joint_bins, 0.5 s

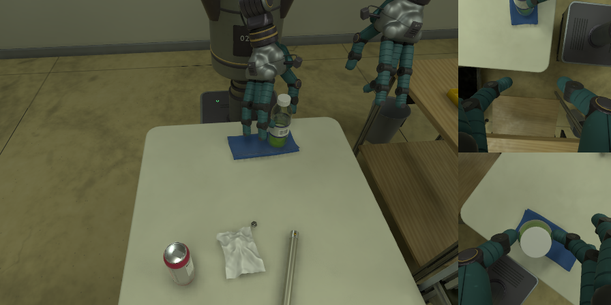R joints -15 47 -2 123 41 -11 21, 634 48 135, 34 25 -91, 61 -79 0, 72, tips 0 -51 231, 37 127 231, 0 49 234, -37 128 231. L joints 35 27 22 113 -22 41 6, 580 306 240, 1 -26 -97, -100 -8 2, 97, tips 0 64 232, 37 -164 207, 0 -61 234, -37 -164 207. Torso joints 134. Camera 1347 -172 771, -66 4 -75, 7 100 -1

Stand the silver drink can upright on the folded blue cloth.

128 128 128 128 128 128 128 124 128 123 128 128 146 115 128 134 128 128 145 115 128 128 128 128 128 128 128 123 128 128 128 128 128 128 128 128 128 128 128 128 128
